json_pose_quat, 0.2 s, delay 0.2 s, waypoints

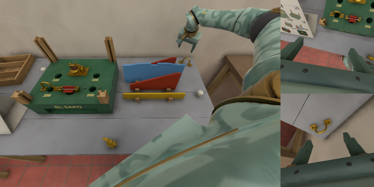R 479 -647 155, 16 -33 -93, 94 33 4, 75. L 484 220 432, 44 -2 -90, -54 -80 -25, 110. Base. Head -34 54. Camera 104 -42 571, 48 -33 -81, -57 -82 0
{"right": {"position": [0.479, -0.647, 0.155], "rotation": [0.162, 0.572, 0.799, -0.089], "gripper": 0.075}, "left": {"position": [0.484, 0.220, 0.432], "rotation": [0.062, -0.925, 0.306, -0.215], "gripper": 0.110}, "base": [0.000, 0.000, 0.000], "head": [-0.602, 0.949]}

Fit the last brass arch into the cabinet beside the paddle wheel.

{"right": {"position": [0.470, -0.696, 0.093], "rotation": [0.174, 0.533, 0.821, -0.110]}, "left": {"position": [0.484, 0.221, 0.432], "rotation": [0.059, -0.924, 0.308, -0.218]}, "base": [-0.001, 0.000, -0.001], "head": [-0.588, 0.949]}
